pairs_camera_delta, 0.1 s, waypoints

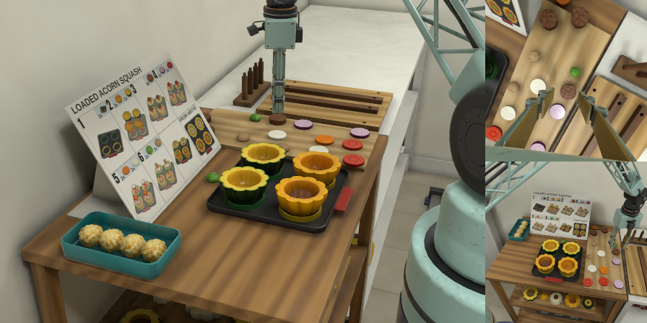R 100 -175 1642, 0 89 46, 4 -46 89, 65. Base. Camera 713, 0 -88 -48

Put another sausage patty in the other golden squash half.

position x=+0 y=+5 z=+7 rotation rx=+1.1 ry=+0.7 rz=+0.5 | base forward=+0 left=+0 turn_left=+0.0
